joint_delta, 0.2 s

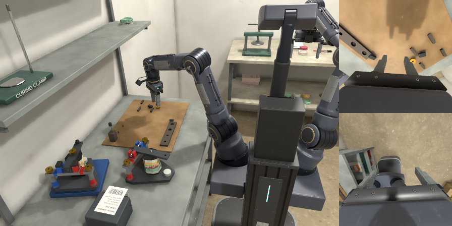R joints -27 19 4 55 -20 115 23, 418 -153 311, 0 0 -100, 0 -100 0, 110. L joints 45 -1 -16 87 -11 76 75, 211 576 103, -1 0 -100, 71 70 -1, 48. Torso joints 353. Base. Camera -953 124 799, 81 26 -53, 27 -96 -7

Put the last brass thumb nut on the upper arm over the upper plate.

R500500500500500501500500 L479573514446510488594500 B500500500
